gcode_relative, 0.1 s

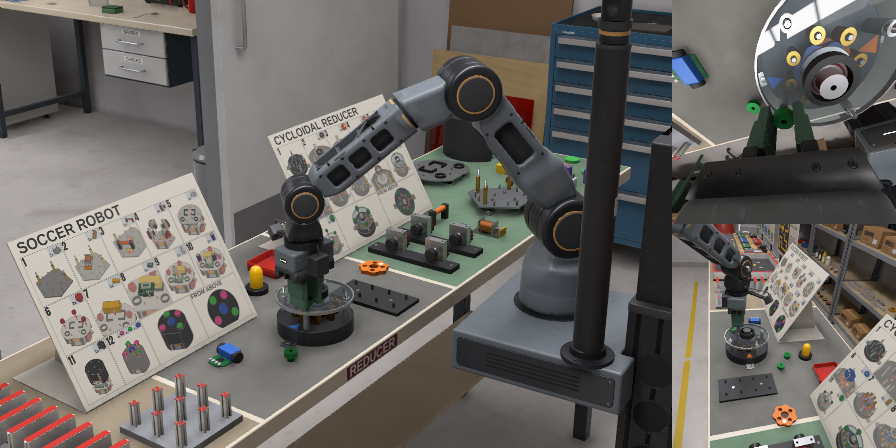R 411 316 94, -1 0 -100, -24 -97 0, 23. Base. Camera -544 1677 899, 51 -78 -37, -84 -54 -2

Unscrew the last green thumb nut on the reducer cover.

G91 G1 X0.0 Y0.0 Z0.0 A0.1 B0.1 C12.7 S17.6
